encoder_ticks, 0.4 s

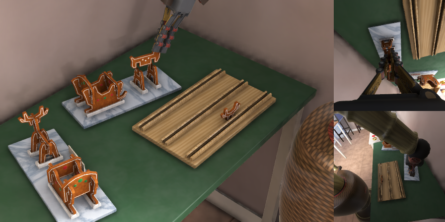R joints 6 19 26 88 32 45 -97, 660 36 149, 14 36 -92, -93 37 0, 6. Torso joints 194. Camera -186 1104 997, 47 -62 -63, -78 -63 4
2120,2265,2348,3054,2416,2555,940,6,194

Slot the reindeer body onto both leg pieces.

2134,2302,2339,3008,2403,2609,858,7,194
